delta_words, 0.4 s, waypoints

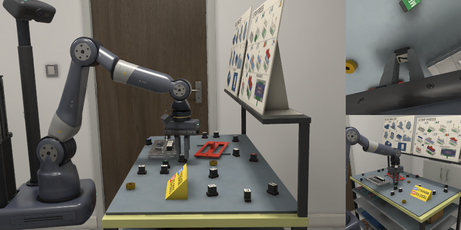R 23 305 1128, 0 100 0, -93 0 36, 18. Base. Camera 342, -1 15 99, 100 4 0

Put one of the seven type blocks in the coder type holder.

R left 9 up 43 away 47 ccw 4 close 8
